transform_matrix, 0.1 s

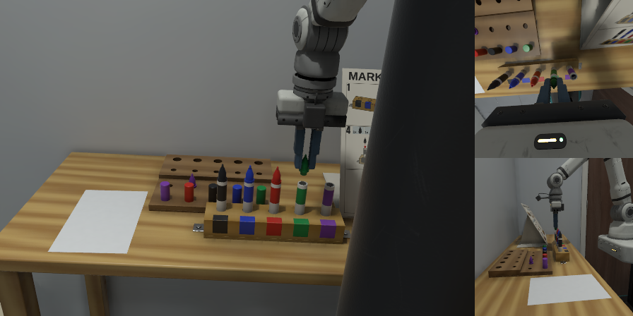R 490 58 143, -1 0 -100, -6 -100 0, 13. Base. Camera -177 219 463, 90 -6 -43, -4 -100 4
matrix: 0.998 -0.059 -0.011 0.490 -0.059 -0.998 -0.003 0.058 -0.011 0.004 -1.000 0.143; gripper: 0.013
base: 0.000 0.000 0.000

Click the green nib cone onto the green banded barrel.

matrix: 0.998 -0.060 -0.008 0.490 -0.060 -0.998 -0.001 0.057 -0.008 0.001 -1.000 0.140; gripper: 0.000
